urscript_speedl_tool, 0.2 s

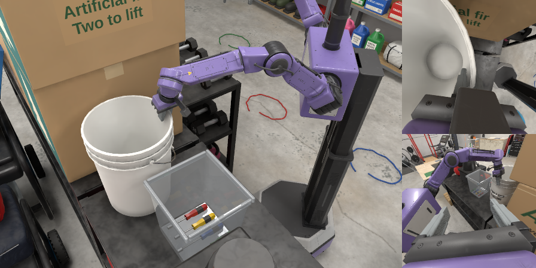R 151 586 1410, -3 41 -91, -100 -8 0, 94. L -131 838 983, -19 94 28, 82 0 57, 14. Camera 2045, 0 69 73, 100 0 0

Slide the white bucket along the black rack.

speedl(in_tool([0.000, 0.000, 0.000, 0.00, 0.00, 0.00]), a=5) # right
rq_move(0) # right
speedl(in_tool([-0.001, -0.002, -0.005, 0.00, 0.00, 0.00]), a=5) # left
rq_move(255) # left
